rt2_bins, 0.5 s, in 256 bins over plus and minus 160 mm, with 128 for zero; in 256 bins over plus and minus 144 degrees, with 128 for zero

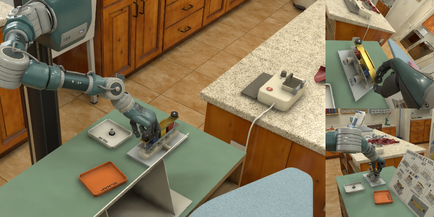R 535 -97 962, 2 3 -100, 84 55 4, 29, tips 15 25 124, 23 68 125, 6 69 126, -10 41 66, -22 40 59. Base. Camera 1312 -1154 2045, -45 67 -59, 81 59 5

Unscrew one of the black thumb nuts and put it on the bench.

0 130 128 128 128 128 83 178 128 128 128 128 128 128 128 128 128 128 128 128 128 127 129 128 128 128
